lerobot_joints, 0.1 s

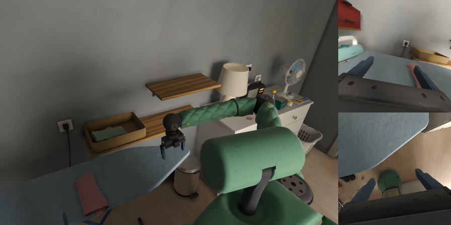R joints 97 46 -98 125 -89 91 79, 612 -148 172, 0 -11 -99, 0 -99 11, 110. L joints -18 6 34 138 51 -40 153, 546 479 111, 100 0 0, 0 -100 -1, 110. Torso joints 727. Base. Camera -119 344 975, 72 -45 -53, -50 -86 4
{"right_j1.pos": 97.2, "right_j2.pos": 45.9, "right_j3.pos": -97.5, "right_j4.pos": 125.0, "right_j5.pos": -88.9, "right_j6.pos": 91.4, "right_j7.pos": 78.7, "right_grip.pos": 100, "left_j1.pos": -17.8, "left_j2.pos": 5.6, "left_j3.pos": 33.6, "left_j4.pos": 138.4, "left_j5.pos": 51.2, "left_j6.pos": -39.9, "left_j7.pos": 152.7, "left_grip.pos": 100, "t1.pos": 726.8, "forward.pos": 0.0, "left.pos": 0.0, "turn_left.pos": 0.0}

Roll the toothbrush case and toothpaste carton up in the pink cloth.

{"right_j1.pos": 97.2, "right_j2.pos": 45.8, "right_j3.pos": -97.6, "right_j4.pos": 125.0, "right_j5.pos": -88.9, "right_j6.pos": 91.4, "right_j7.pos": 78.8, "right_grip.pos": 100, "left_j1.pos": -18.1, "left_j2.pos": 5.7, "left_j3.pos": 33.7, "left_j4.pos": 138.4, "left_j5.pos": 51.6, "left_j6.pos": -39.7, "left_j7.pos": 152.5, "left_grip.pos": 100, "t1.pos": 726.8, "forward.pos": 0.0, "left.pos": 0.0, "turn_left.pos": 0.0}
